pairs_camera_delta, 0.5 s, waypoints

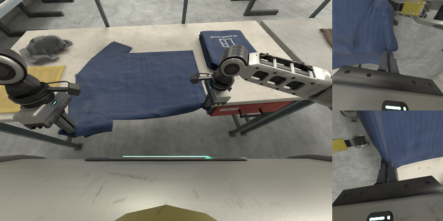R 177 -32 476, 0 47 88, -8 -88 47, 4. L -313 57 364, 2 69 72, 9 72 -69, 4. Base. Head 0 62. Camera 1256, 0 -47 -88

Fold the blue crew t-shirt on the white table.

R: position x=+1 y=+7 z=-5 rotation rx=-2.3 ry=+0.0 rz=+0.0 grip=-4 | L: position x=+1 y=+11 z=-6 rotation rx=-6.0 ry=+0.4 rz=-0.3 grip=+2 | base forward=+0 left=+0 turn_left=+0.0
